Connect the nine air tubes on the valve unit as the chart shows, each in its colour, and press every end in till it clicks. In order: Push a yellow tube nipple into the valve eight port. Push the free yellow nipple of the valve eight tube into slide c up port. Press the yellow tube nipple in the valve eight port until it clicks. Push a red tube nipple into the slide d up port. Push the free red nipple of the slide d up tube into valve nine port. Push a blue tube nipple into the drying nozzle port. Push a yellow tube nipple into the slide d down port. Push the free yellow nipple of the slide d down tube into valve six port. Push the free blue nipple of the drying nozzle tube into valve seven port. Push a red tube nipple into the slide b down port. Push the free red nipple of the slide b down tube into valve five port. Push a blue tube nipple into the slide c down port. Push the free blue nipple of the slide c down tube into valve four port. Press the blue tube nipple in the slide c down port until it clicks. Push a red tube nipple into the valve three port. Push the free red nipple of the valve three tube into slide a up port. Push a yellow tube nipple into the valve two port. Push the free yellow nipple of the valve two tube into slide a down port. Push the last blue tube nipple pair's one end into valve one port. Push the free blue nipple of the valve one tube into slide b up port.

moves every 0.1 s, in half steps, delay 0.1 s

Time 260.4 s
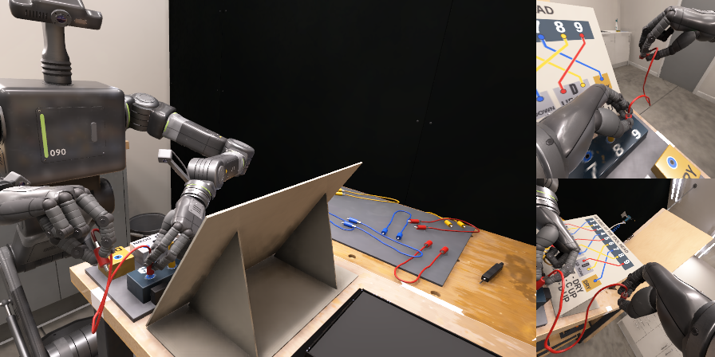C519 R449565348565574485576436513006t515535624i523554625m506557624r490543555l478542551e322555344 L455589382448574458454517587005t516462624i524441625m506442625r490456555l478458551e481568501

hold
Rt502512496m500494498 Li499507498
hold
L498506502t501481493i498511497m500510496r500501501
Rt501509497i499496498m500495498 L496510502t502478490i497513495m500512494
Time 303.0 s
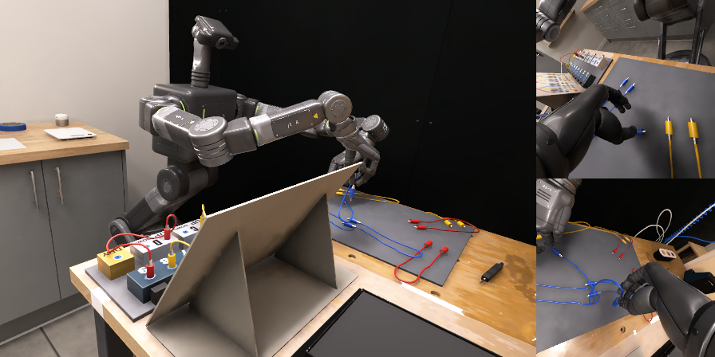C519 R567567460499600506598500518000t515538625i524554625m506551625r490541565l479539559e471544443 L572590521504600501592496539034t515478625i524429626m506429625r490460562l478460555e549551585

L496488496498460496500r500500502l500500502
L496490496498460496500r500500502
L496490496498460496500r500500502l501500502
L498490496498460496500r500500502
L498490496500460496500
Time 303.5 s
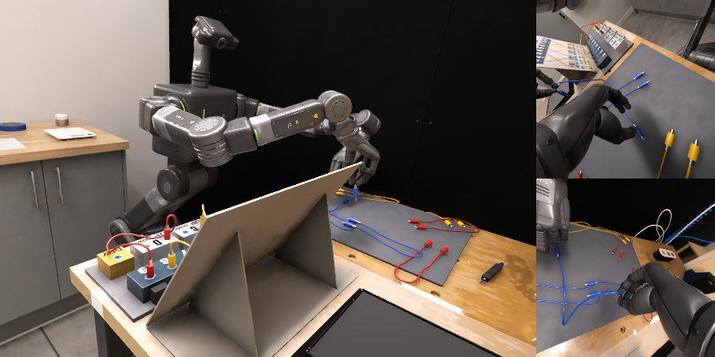C519 R567567460499600506598500518000t515538625i524553625m506551625r490541565l479539559e471544443 L572587520507600502572494569034t515478625i524429626m506429625r490460565l479461558e550552596

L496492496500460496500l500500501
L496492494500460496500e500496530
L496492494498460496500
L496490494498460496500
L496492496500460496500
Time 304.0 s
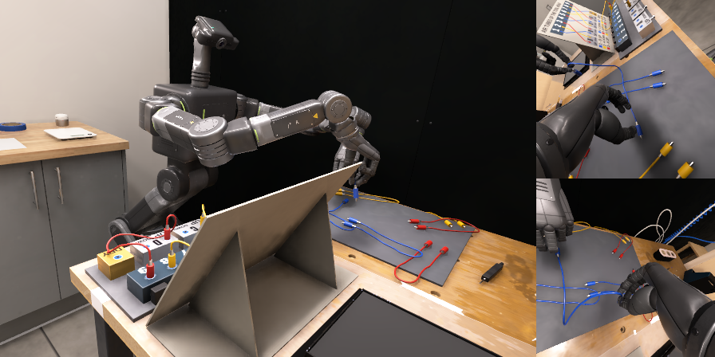C519 R567567460499600506598500518000t515538625i524553625m506551625r490541565l479539559e471544443 L572585518509599504543492590034t515478625i524429626m506429625r490460566l478461560e550552604

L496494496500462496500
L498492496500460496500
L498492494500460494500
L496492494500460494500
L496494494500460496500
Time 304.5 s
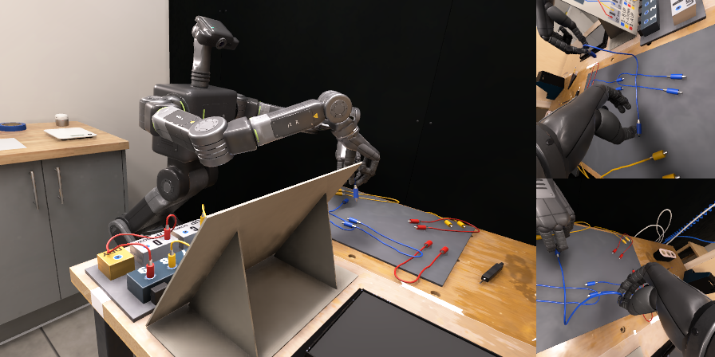C519 R567567460499600506598500518000t515538625i524553625m506551625r490541565l479539559e471544443 L572584517511599508509491599034t515478625i524429626m506429625r490460566l478461560e550551609

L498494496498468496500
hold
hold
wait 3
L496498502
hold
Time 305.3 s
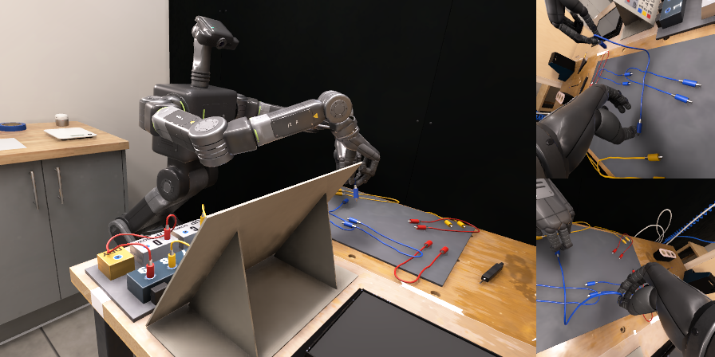C519 R567567460499600506598500518000t515538625i524553625m506551625r490541565l479539559e471544443 L572584516511599509491492599034t515478625i524429626m506429625r490460566l478461560e550550610

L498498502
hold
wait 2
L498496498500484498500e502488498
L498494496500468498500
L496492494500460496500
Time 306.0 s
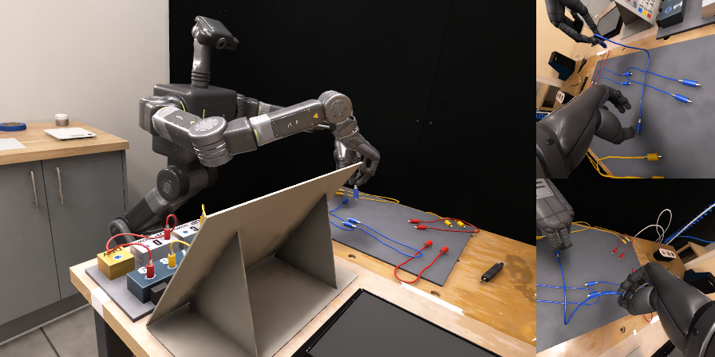C519 R567567460499600506598500518000t515538625i524553625m506551625r490541565l479539559e471545443 L571584516511599510488491599034t515478625i524429626m506429625r490460566l478461560e550550610

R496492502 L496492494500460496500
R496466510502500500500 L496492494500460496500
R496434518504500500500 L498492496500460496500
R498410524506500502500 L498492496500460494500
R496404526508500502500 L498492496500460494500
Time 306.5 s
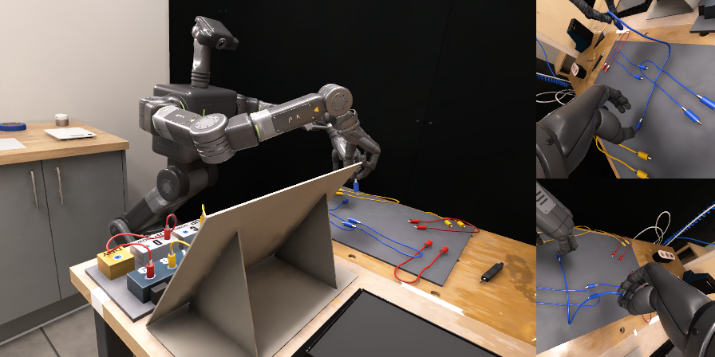C519 R567561462499600507598500518000t515538625i524553625m506551625r490541565l479539559e472542444 L571582515510599514454492588034t515478625i524429626m506429625r490460566l478461560e551547607

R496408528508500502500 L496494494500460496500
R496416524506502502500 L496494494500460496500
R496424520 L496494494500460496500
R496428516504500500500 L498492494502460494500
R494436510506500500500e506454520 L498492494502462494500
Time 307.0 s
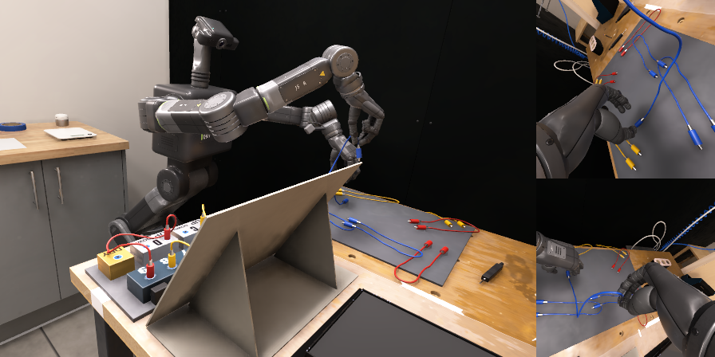C519 R566539468497599513599500517000t515538625i524553625m506551625r490541565l479539559e477529450 L571581514508598517425495566034t515478625i524429626m506429625r490460566l478461560e551546600

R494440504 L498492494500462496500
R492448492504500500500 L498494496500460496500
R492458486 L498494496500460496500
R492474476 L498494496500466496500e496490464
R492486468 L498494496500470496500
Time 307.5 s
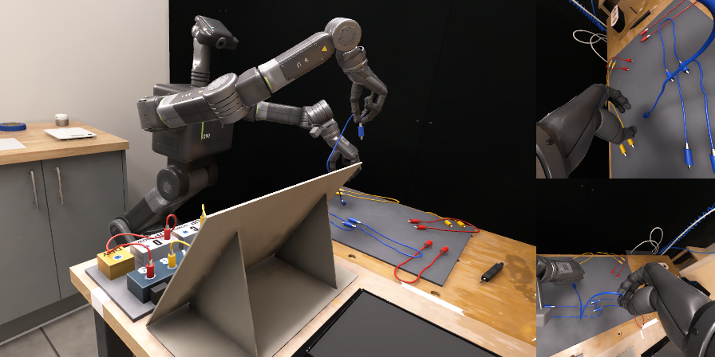C519 R565525468497599517598500518000t515538625i524553625m506551625r490541565l479539559e478519454 L571580512505598519407498536034t515478625i524429626m506429625r490460566l478461560e550545590

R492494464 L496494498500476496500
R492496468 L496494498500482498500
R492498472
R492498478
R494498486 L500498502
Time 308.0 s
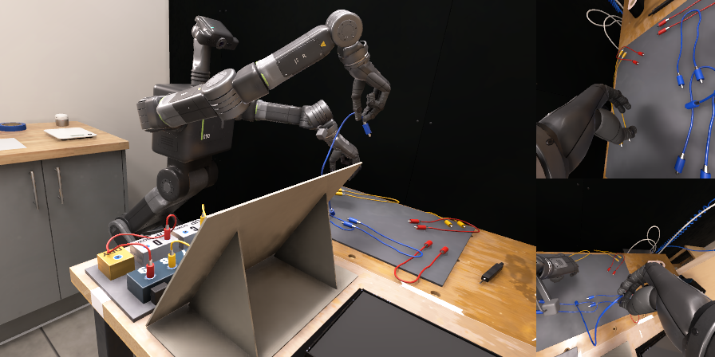C519 R564523460497599517598500518000t515537625i524553625m506551625r490541565l479539559e477517454 L570579511504598520402500518034t515478625i524429626m506429625r490460566l478461560e549543585

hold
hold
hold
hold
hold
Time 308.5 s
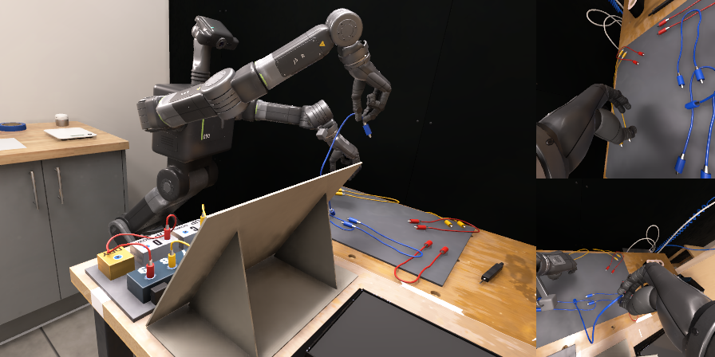C519 R563523458497599517598500518000t515537625i524553625m506551625r490541565l479539559e476517454 L571579511504598520402500518034t515478625i524429626m506429625r490460566l478461560e549543585

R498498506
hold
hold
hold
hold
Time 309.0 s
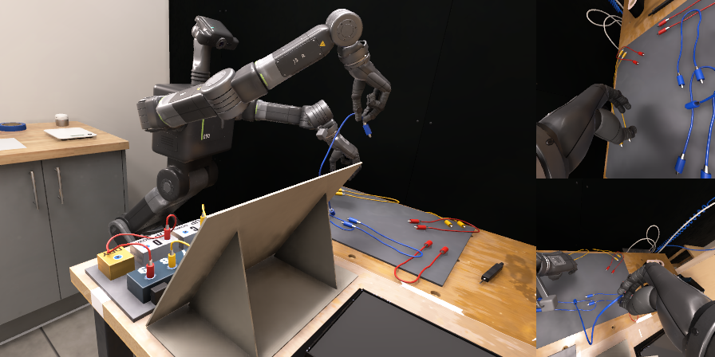C519 R563523458497599517598500518000t515537625i524553625m506551625r490541565l479539559e477517454 L571579511504598520402500518034t515478625i524429626m506429625r490460566l478461560e549543585

hold
R498528502
R498560502
R496590500
R496598500
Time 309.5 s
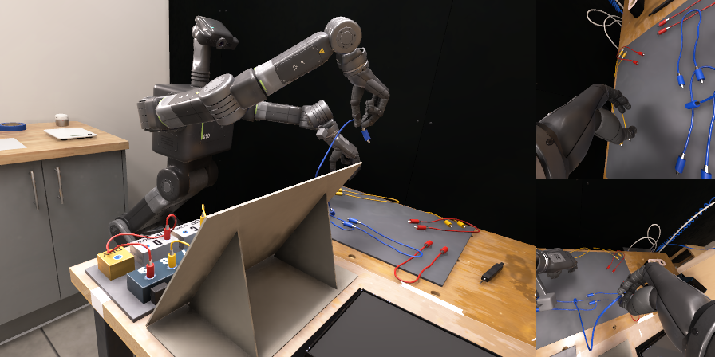C519 R564529458497599516598500518000t515538625i524553625m506551625r490541565l479539559e476522451 L571579512504598520402500518034t515478625i524429626m506429625r490460566l478461560e549543585

R496602500e480568466
R498602502
R498602502
R498604504
R498604502
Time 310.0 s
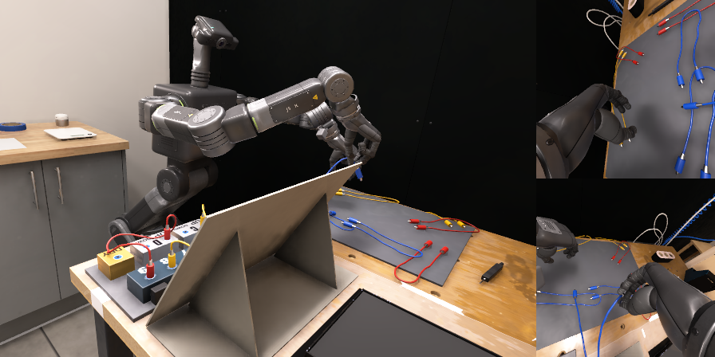C519 R563556458497599517598500518000t515538625i524553625m506551625r490541565l479539559e470540443 L570579511504598520402500518034t515478625i524429626m506429625r490460566l478461560e549543585

R498600502
R498588500
R498574502e490534498
R498556502
R498542502
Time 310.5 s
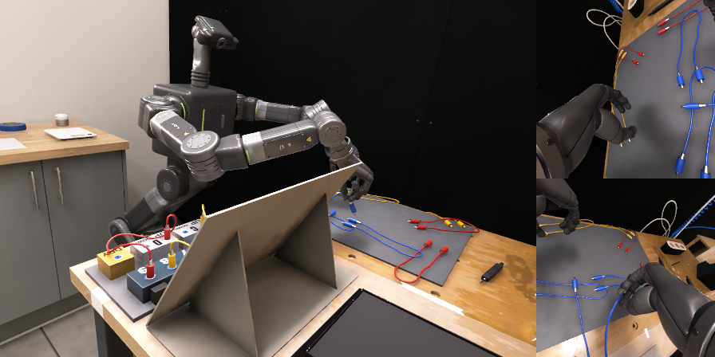C519 R563580458497599517598500518000t515538625i524553625m506551625r490541565l479539559e467554441 L571579511504598520402500518034t515478625i524429626m506429625r490460566l478461560e549543585

R498524502
hold
hold
hold
hold
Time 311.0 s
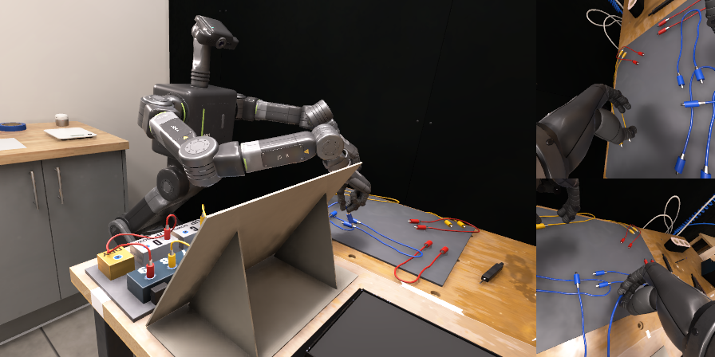C519 R563586458497599517598500518000t515538625i524553625m506551625r490541565l479539559e465557441 L571579511504598520402500518034t515478625i524429626m506429625r490460566l478461560e549543585

Rm500499501
Rt500495501i501507502m500497498
Rt500480503i500524504m499489485r500499501
Rt500465501i498538502m499488466
Rt500464499i494537498m500496458
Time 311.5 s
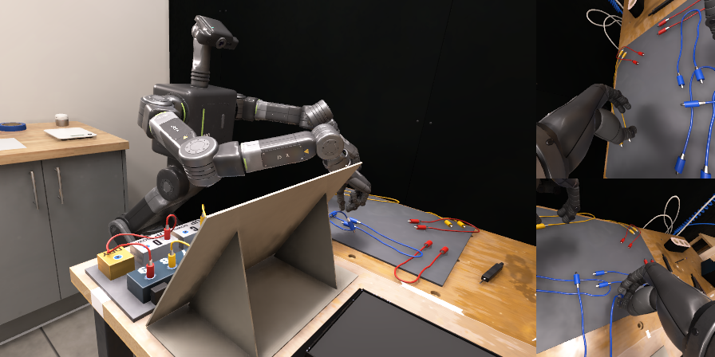C519 R563586458497599517598500518009t515531626i525563628m505546620r490541565l479539559e465557441 L571579511504598520402500518034t515478625i524429626m506429625r490460566l478461560e549543585

Rt500472497i492528495m501504468
Rt500482496l500500501
Ri496507497m501502495
hold
hold
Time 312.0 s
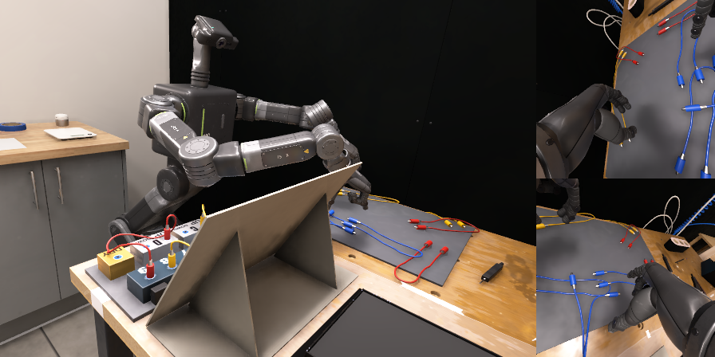C519 R563586458497599517598500518069t515490623i516605624m506543575r490540566l479539560e465557441 L571579511504598520402500518034t515478625i524429626m506429625r490460566l478461560e549543585

hold
R502478486
R506460470502502502500
R506448462
R506452466
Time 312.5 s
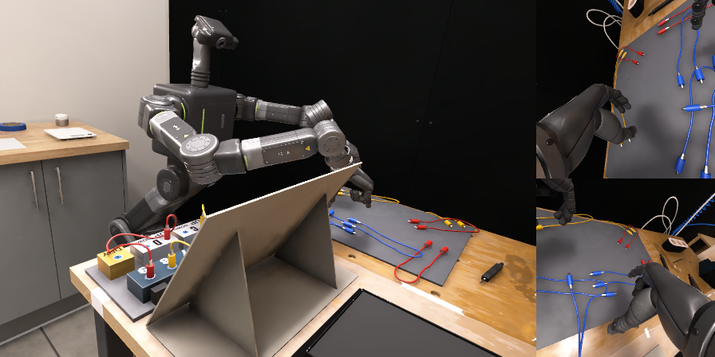C519 R564582455497598517599500517071t515488623i515606623m506543574r490540566l479539560e467554441 L571579511504598520402500518034t515478625i524429626m506429625r490460566l478461560e549543585

R504456472
R502464480
R500478490
hold
hold
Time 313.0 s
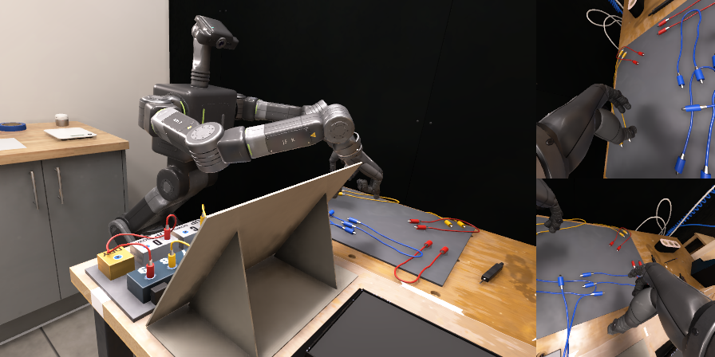C519 R565573448497598518599500517072t515488623i515606623m506543574r490540566l479539560e470548442 L571579511504598520402500518034t515478625i524429626m506429625r490460566l478461560e549543585

hold
Ri500499501
Ri502499501m500500504
Ri504500501m499502520
Ri507500500m498522541
Ri507500500m500555544
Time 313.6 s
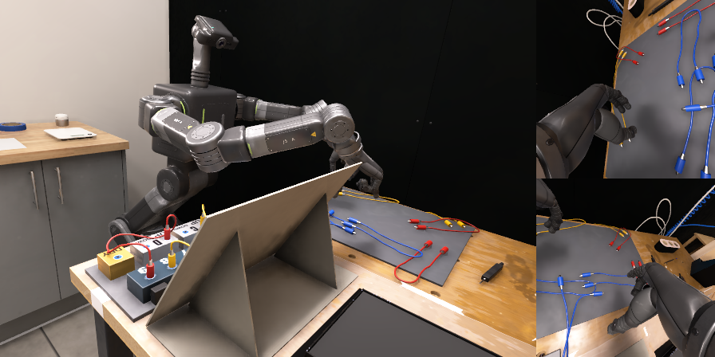C519 R565573448497598518599500517071t515488623i518605624m506543589r490540566l479539560e470548442 L571579511504598520402500518034t515478625i524429626m506429625r490460566l478461560e549543585

Rm501552528
Rm502535508
Rm501517500
hold
hold
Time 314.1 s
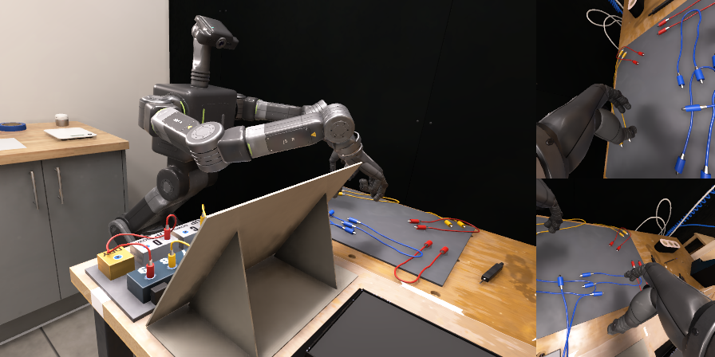C519 R565573448497598518599500517096t515488623i524601626m506603626r490540566l479539560e470548442 L571579511504598520402500518034t515478625i524429626m506429625r490460566l478461560e549543585

hold
R466488498500506500500t500511502i500498500m500495500
R430476497502514498500t500516502i500492500m500490500
R402468495502520498500t500516501i500492499m500489500
R390464497504522500500t500511500m500489500e399504441
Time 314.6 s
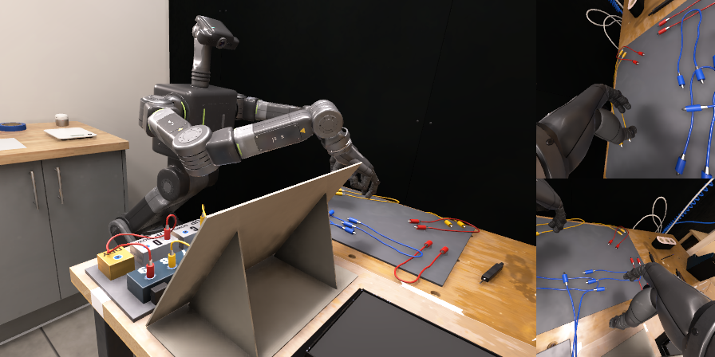C519 R557570448499598518599499510081t515500625i523594627m506598626r490540566l479539560e463550437 L571579512503598520402500518034t515478625i524429626m506429625r490460566l478461560e549543585

R386462499504522500500t500511500i500494499m500488500
R386464499506522500500t500513500i500489500m500488500
R388462499506522500500t500512500i500488500m500488500
R386462497506524502500t500510500i500488500m500488500
R386462497504524502500t500508500i500488500m500488500
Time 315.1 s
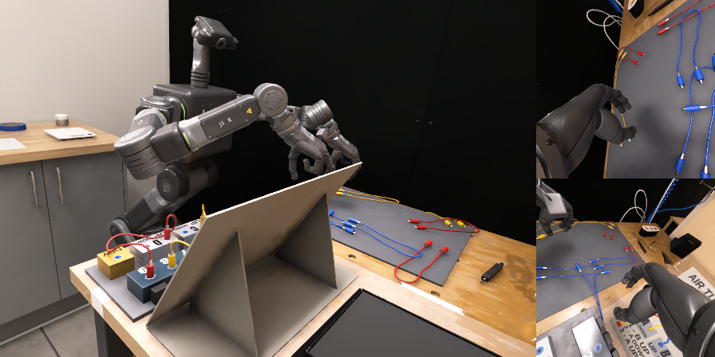C519 R528562447504598521600498490047t515518625i523580625m506580626r490540566l479539560e436550425 L570579511504598520402500518034t515478625i524429626m506429625r490460566l478461560e549543585

R390464499504522502500t500499500i500499500m500499500
R402468499504520500500t500505499i500497500m500497499r500501499l500500499
R416470501504516500500t500503500i500495500m500496500r500500501l500499500
R432476501504514502500t500504499i500496499m500496499r499500500l500500499
R448482501504510502500t500500501i500498500m500499500r500500501l501500500
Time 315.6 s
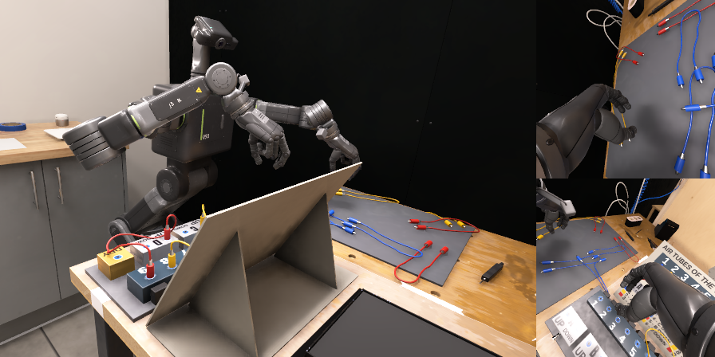C519 R504554446508597523596498473030t515525624i523570626m506570625r490540566l479539560e411546423 L570579511504598520402500518034t515478625i524429626m506429625r490460566l478461560e549543585

R470488500t500501500i500499500m500499500
R490494502500502500500t500506499i500496500m500497500r500500499l500500499
Rt500502499i500499500m500499500r499500500l499500500
R500498504t500498500
Rr500500501l500500501
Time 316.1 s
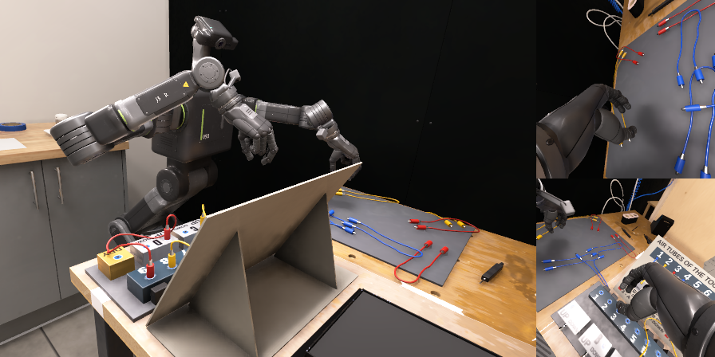C519 R499553446509597524595499469024t515528624i523568625m506568625r490540566l478539559e405544423 L571579511504598520402500518034t515478625i524429626m506429625r490460566l478461560e549543585

L500496508500506500500t500498500i500501500
Rl501500500 L502496516498516502500t500493499i500504499m500501500r500500499l500500499
Rm500499500 L506496526498526504500t500497500i500502500r501500500l501500500
L508496534496534504500t500497499i500502499r501500500
L510494536496540504500t500494499i500503500m500503500r500500499l500500499
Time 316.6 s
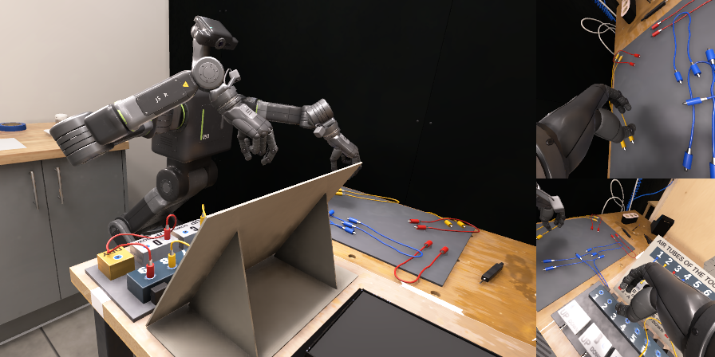C519 R499553446509597524595499469028t515525624i523568625m506568625r490540566l479539560e405544423 L571579514504598519405498531028t515474624i524432625m506430625r490460566l479461559e550544590

L510496536496540504500t500501500i501500500m500502500r499500500l500500501
L510496534496538506500i500499501e501500568
Re496496500 L510494534496538506500r500500501l500500501
L510494536496540504500
L510496536496540504500
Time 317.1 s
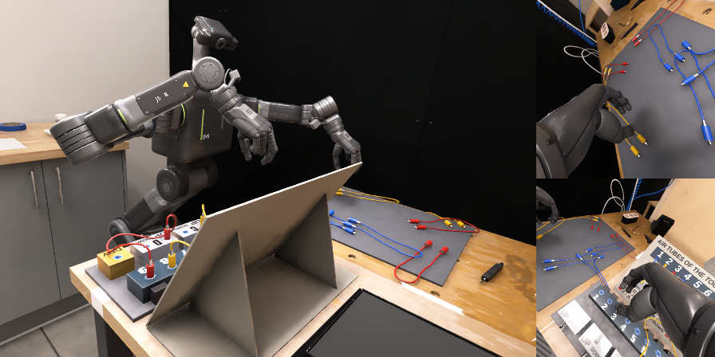C519 R499553446509597524595499469028t515525624i523568625m506568625r490540566l479539560e405544423 L574578523506599514421496562028t515474624i524432626m506432625r490460566l479461560e551545608

L510496536496538506500
L510496534494538506500
L510498534496538506500
L512498536496540504500
L510500536496540504500
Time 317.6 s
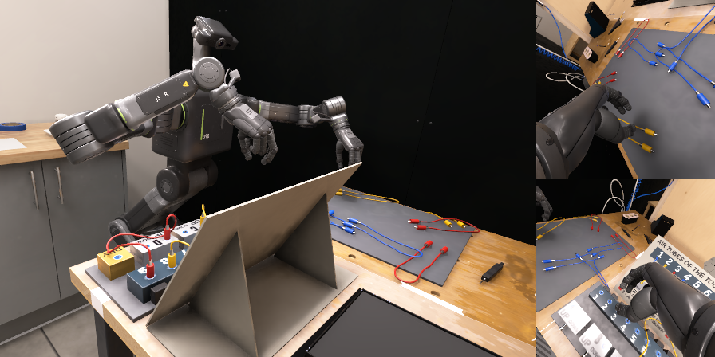C519 R499553446509597524595499469028t515525624i523568625m506568625r490540566l479539560e404544423 L577578531506599509447496585028t515475624i524432626m506432625r490460566l479461560e549547622

L510504536496538506500
L510506534496538506500
L510512534496540504500
L510518534496540504500
L510526534496538504500
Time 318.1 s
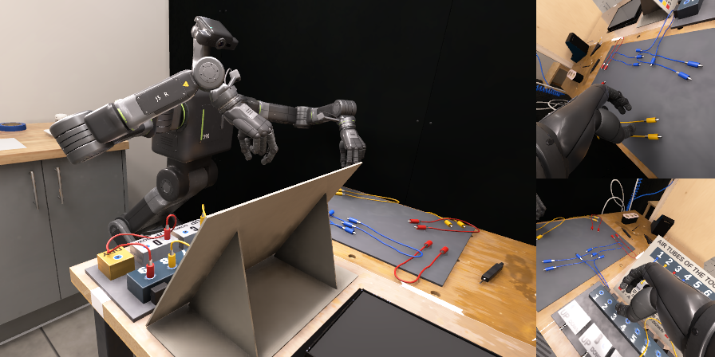C519 R499553446509597524595499469028t515525624i523568625m506568625r490540566l479539560e404544423 L580580539504600504480497598028t515475624i524432626m506432625r490460566l479461560e546550630

L510530532496536504500
L508532530496532504500
L508528524498526504500
L506522518498522502500
L502514512498514502500e500500498
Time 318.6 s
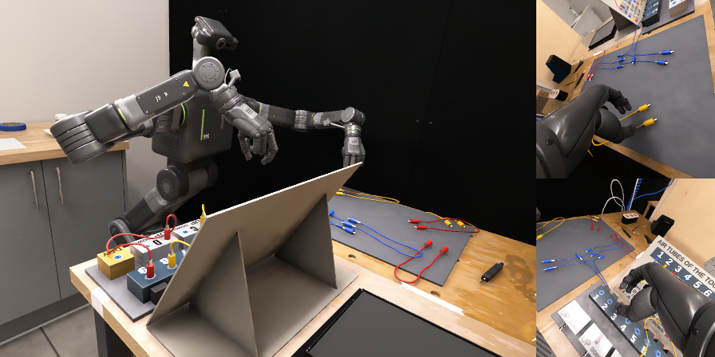C519 R499552446509597524595499469028t515525624i523568625m506568625r490540566l479539560e404544423 L583588546501600500508500600028t515475624i524432626m506432625r490460566l479461560e545554632

hold
L498498504500502500500
hold
hold
hold
hold
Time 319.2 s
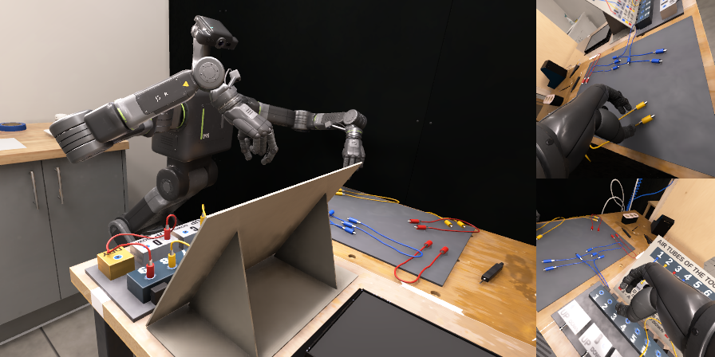C519 R499553446509597524595499469028t515525624i523568625m506568625r490540566l479539560e404544423 L583589547500600499513501599028t515475624i524432626m506432625r490460566l479461560e544554632

L500498502
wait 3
L486520504502502500500
L476542506502506500500
L474554506500506500500
L480552504498504500500
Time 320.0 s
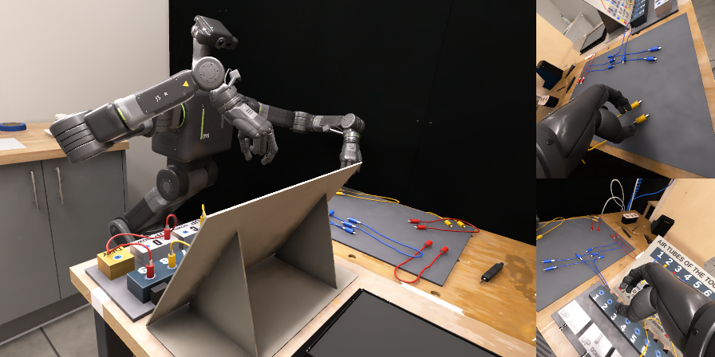C519 R499553446509597524595499469028t515525624i523568625m506568625r490540566l479539560e404544423 L581595548500600500515500599028t515475624i524432626m506432625r490460566l479461560e544556633

L488544504
L494536502500502500500
L498520502
hold
hold
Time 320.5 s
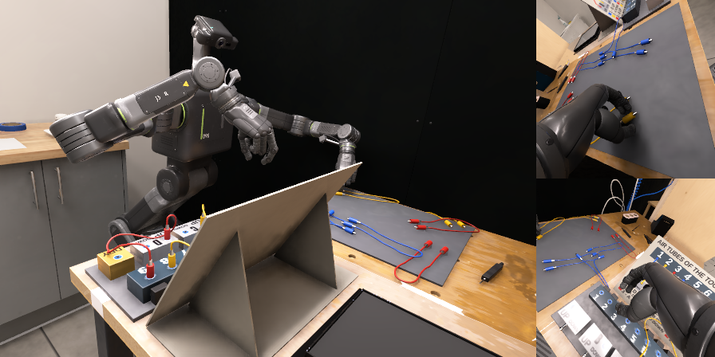C519 R499552446509597524595499469028t515525624i523568625m506568625r490540566l479539560e404544423 L579604548500600500517500599028t515475624i524432626m506432625r490460566l479461560e542560634

Lm500499501
hold
hold
hold
hold
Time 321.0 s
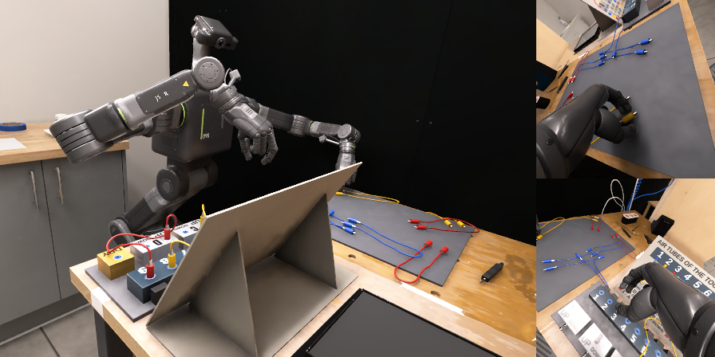C519 R499552446509597524595499469028t515525624i523568625m506568625r490540566l479539560e404544423 L579604548500600500517500599028t515475624i524432626m506431625r490460566l479461560e542560634

L500500500
Lt500495500i500507500m500505500
L498498500
Lt500495500i500507499m500506500
Lt500496500i500507499m500506500
Lt500496500i500506500m500506500
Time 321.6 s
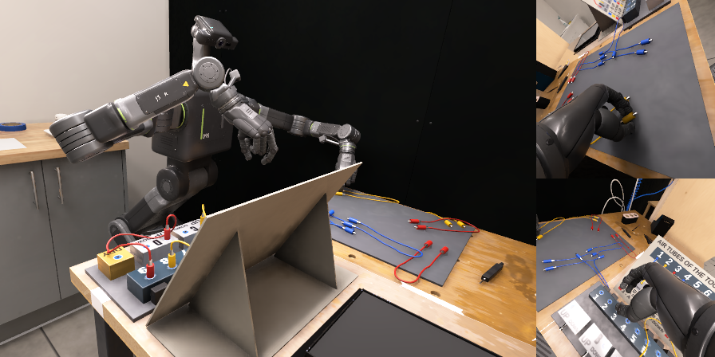C519 R499553446509597524595499469028t515525624i523568625m506568625r490540566l479539560e404544423 L579604548500600500517500599017t515470624i524438626m506437626r490460566l479461560e542560634

Lt500496500i500504500m500506500
Lt500498499i500501499m500501499
Lt500493498i499502498m500502498r500500498l500500498
Lt501488496i499504498m499504497r500500497l501500497
L500500502t501488496i499505498r500500497
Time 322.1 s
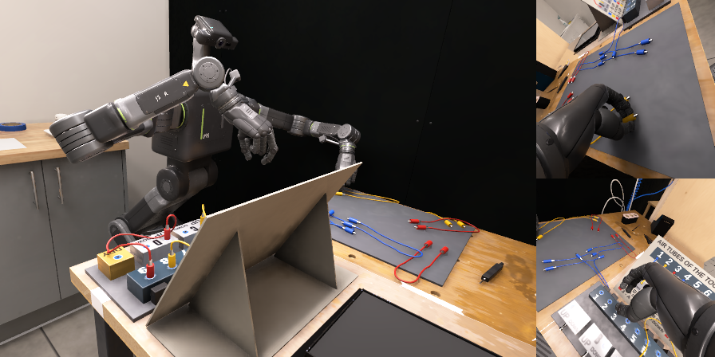C519 R499552446509597524595499469028t515525624i523568625m506568625r490540566l479539560e404544423 L579604548500600500517500599011t515468624i524442625m507441625r490460566l479461559e542560634

Lt501488496i499506498m500506498r500500497l501499497
Lt501489497r500500497
Li499507498r500500497l500500498
Lr500500497l500500498
hold
